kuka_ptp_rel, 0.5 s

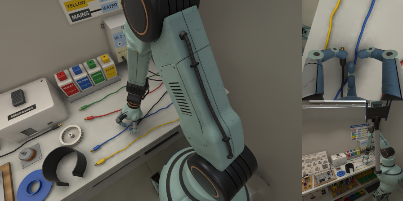R joints -5 33 129 49 29 -35, 316 122 12, -16 36 -92, 98 -8 -20, 25, tips 0 -21 133, 19 11 133, -18 6 131. Torso joints 307. Base. Head -32 58. Camera 27 173 695, 45 -28 -85, -53 -85 0

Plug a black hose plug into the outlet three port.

PTP_REL {A1 -0.92, A2 0.09, A3 -3.37, A4 -3.52, A5 1.97, A6 5.16}
GRIP(28.9)
SET_middle({middle_x -0.1, middle_y 3.8, middle_z 1.3})
